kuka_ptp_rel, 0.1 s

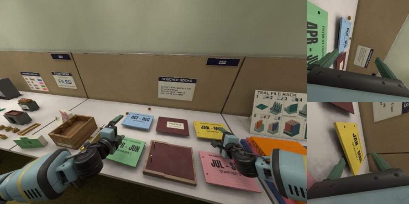R joints 114 45 -122 98 -8 -47 26, 677 -269 859, 93 5 -37, 37 1 93, 80. L joints 57 58 -52 134 -15 -66 -13, 540 259 954, 98 0 -21, 21 0 98, 110. Torso joints 406. Base. Head 12 31. Camera 202 19 1335, 84 18 -52, 21 -98 0

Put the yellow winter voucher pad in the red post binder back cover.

R: PTP_REL {A1 -0.36, A2 -0.37, A3 0.14, A4 -0.77, A5 -0.17, A6 0.31, A7 0.21}
